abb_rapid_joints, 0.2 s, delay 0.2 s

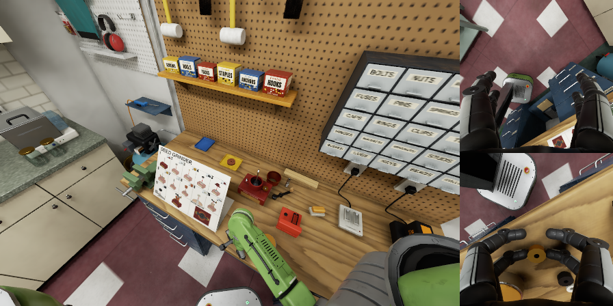R joints -28 -52 75 66 35 -109 35, 323 -67 -1, 0 0 -100, 88 47 0, 27, tips 19 -22 131, 18 22 131, -18 22 131, -18 -22 131. L joints 78 7 89 18 118 150 -131, 179 668 257, 0 0 -100, 99 15 0, 126, tips 18 74 147, 18 -74 147, -18 -74 147, -18 74 147. Torso joints 827. Base. Head -6 44. Camera 112 -6 798, 71 -7 -70, -10 -99 0
T_ROB_R: MoveAbsJ [-28.0,-51.5,75.2,65.8,34.9,-108.5,35.0], vmax, fine, tool0;
T_ROB_R: g_MoveTo 27.2;
T_ROB_R: Set_thumb [18.9,-21.5,130.5];
T_ROB_R: Set_index [18.4,21.7,130.7];
T_ROB_R: Set_middle [-18.4,21.9,130.6];
T_ROB_R: Set_ring [-18.4,-21.6,131.0];
T_ROB_L: MoveAbsJ [78.1,7.4,88.5,17.7,118.1,150.1,-131.2], vmax, fine, tool0;
T_ROB_L: g_MoveTo 126.1;
T_ROB_L: Set_thumb [18.4,74.0,146.6];
T_ROB_L: Set_index [18.4,-74.1,146.5];
T_ROB_L: Set_middle [-18.4,-74.1,146.5];
T_ROB_L: Set_ring [-18.4,74.1,146.5];
Set_torso [827.4];
Set_base [0.0,0.0,0.0];
Set_head [-5.7,44.5];

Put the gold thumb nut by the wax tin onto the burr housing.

T_ROB_R: g_MoveTo 16.8;
T_ROB_R: Set_thumb [18.9,-17.5,130.6];
T_ROB_R: Set_index [18.4,15.3,130.7];
T_ROB_R: Set_middle [-18.4,21.3,129.9];
T_ROB_R: Set_ring [-18.4,-21.1,130.2];
Set_base [-0.1,0.0,0.0];
